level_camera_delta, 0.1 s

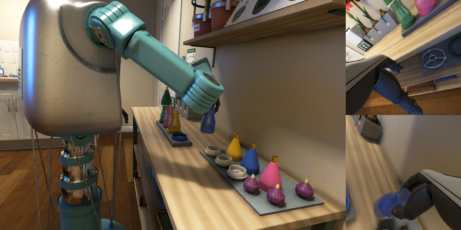R 179 191 885, 1 100 0, 71 -1 70, 41, tips 15 18 124, 22 73 125, 4 74 125. L -321 350 1161, 0 100 0, -77 0 -64, 96, tips 15 12 123, 21 -106 124, 4 -106 125. Base. Camera 368, 1 24 97, 100 -5 0

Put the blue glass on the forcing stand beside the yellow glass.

R449497516499497501486t501519496i499488497m500492498 L500500500
